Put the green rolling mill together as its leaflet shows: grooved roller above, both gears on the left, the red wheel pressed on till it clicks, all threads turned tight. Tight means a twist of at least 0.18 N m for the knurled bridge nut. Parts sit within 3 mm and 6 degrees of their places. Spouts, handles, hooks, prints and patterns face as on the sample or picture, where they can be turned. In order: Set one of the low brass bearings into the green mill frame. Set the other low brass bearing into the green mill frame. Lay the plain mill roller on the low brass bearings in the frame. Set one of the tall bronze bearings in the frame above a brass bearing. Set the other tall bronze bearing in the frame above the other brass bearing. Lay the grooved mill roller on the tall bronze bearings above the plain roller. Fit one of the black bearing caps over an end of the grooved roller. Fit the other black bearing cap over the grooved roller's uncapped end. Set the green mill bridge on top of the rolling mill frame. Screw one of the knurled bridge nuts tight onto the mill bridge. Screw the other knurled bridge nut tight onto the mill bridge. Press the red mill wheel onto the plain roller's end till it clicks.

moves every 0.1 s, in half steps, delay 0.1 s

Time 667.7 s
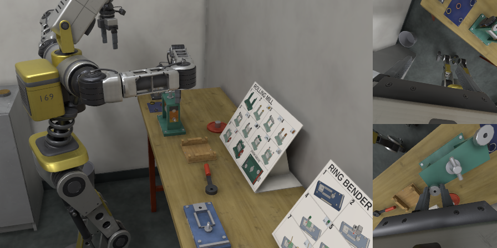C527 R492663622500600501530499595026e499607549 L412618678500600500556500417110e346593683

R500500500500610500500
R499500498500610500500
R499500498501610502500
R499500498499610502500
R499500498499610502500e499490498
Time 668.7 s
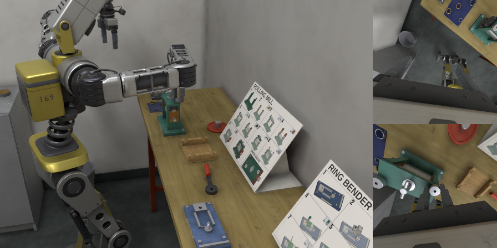C527 R492663622500600501568500426026e499605550 L412618678500600500556500417110e346594683

R499500498501608502500
R499500498501610502500
R499500498501610502500
R498500499501610502500
R498500501501610502500
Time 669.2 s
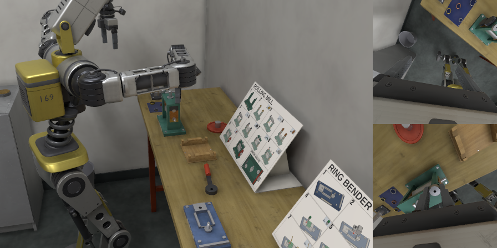C527 R492663622500600501471501404026e499605549 L412618678500600500556500417110e346594683

R498500501501610502500
R500500500501610502500
R500500500501602502510
R500500500499564502509
hold
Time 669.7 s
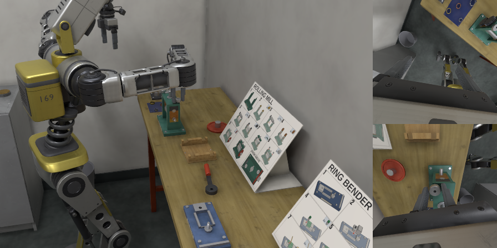C527 R492663622500600501407500463035e499605550 L412618678500600500556500417110e346594683

R500500500500504500500
R498500501500492500500
R500500500500452500500
R500500500500412500500
R500500500502394499500
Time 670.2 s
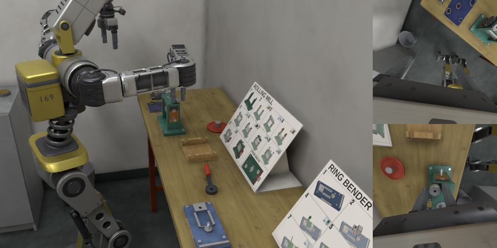C527 R492663622500600500424500435035e499605550 L412618678500600500556500417110e346594683

R500500500502390499500
R500500500499390498500
R500500500499390498500
R500500500500390500500
R500502500500390500500
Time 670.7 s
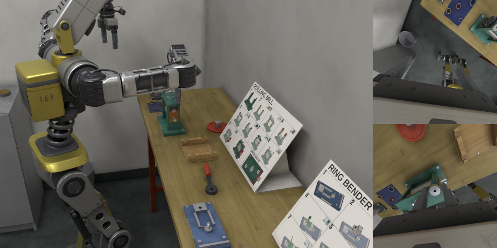C527 R492663622500600500518500402035e499606550 L412618678500600500556500417110e346594683

R500502500502390499500
R500500500502390499500
R500498500499390498500
R500500500499390498500
R500500500500390500500
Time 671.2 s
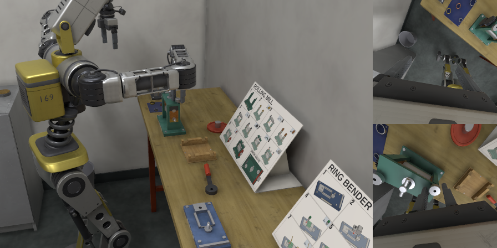C527 R492663622500600500594500467035e499607550 L412618678500600500556500417110e346594683

R500500500500390500500
R500500500502390499500
R500500500502390499500
R500500500500390500500
R500500500499390498500
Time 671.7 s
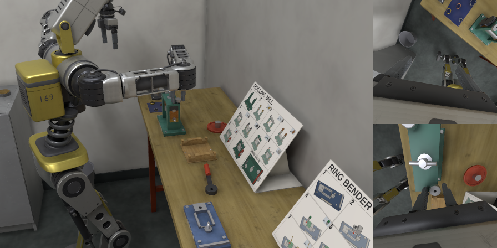C527 R492663622500600501576500565035e499607549 L412618678500600500556500417110e346594683

R500500500500390500500e500496500
R500500500500390500500
R500500500500390500500
R500502500500390500500
R500500500502390499500
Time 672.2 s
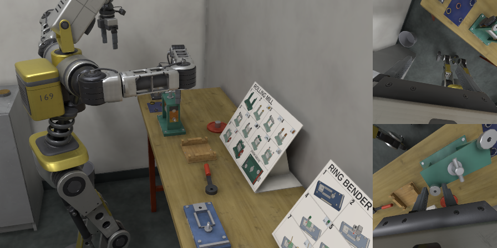C527 R492663622500600500482500598035e499607550 L412618678500600500556500417110e346593683

R500500500501390498500
R500500500499390498500
R500500500500390500500
R500500500500390500500
R500500500500398500500
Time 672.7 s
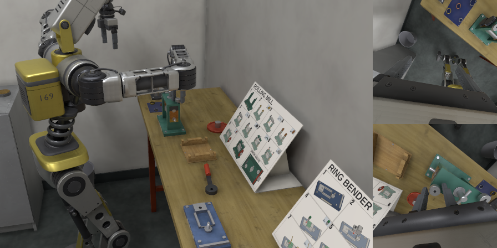C527 R492663622500600501406499534035e499607549 L412618678500600500556500417110e346593683

R500500500500436500500
R500500500500478500500
hold
hold
R500500500500502500486
R500500500500512500500
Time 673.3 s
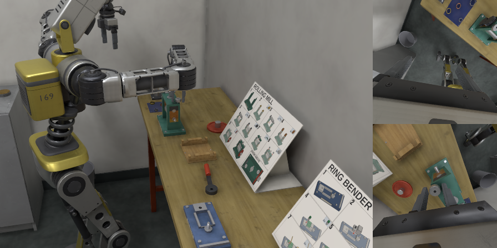C527 R492663622499600501400499506035e499607549 L412618678500600500556500417110e346593683

R500500500500550500500
R500500500500588500500
R500500500500606500493
R500500500500610500504
R500500500500610500500
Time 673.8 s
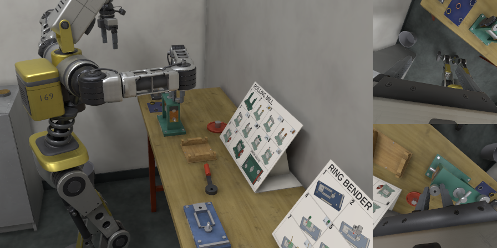C527 R492663622500600501426499567026e499608549 L412618678500600500556500417110e346593683

R500500500499610502500e501494502
R500500500501610502500
R500500500500610500500
R500500500500610500500
R500500500500610500500
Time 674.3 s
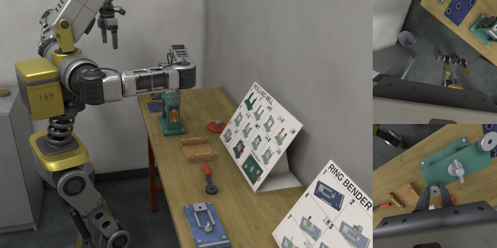C527 R492663622500600501520499598026e499607550 L412618678500600500556500417110e346593683

R500500500501608502500
R500500500501608502500
R499500498501610502500
R499500498498610501500
R499500498499610502500
